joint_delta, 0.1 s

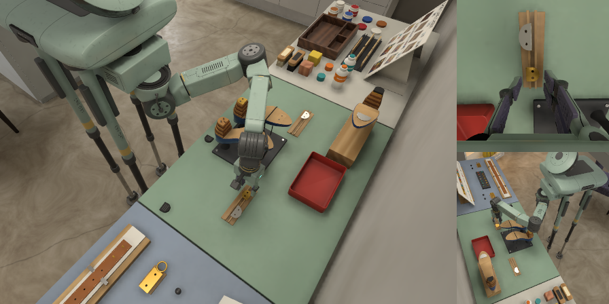R joints -56 104 84 119 75 88 28, 640 -37 865, 0 0 -100, -100 2 0, 42. Torso joints 606. Base. Camera 856 -452 1732, -34 47 -82, 82 58 0

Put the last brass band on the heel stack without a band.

R500498503501503498500500 B500500500
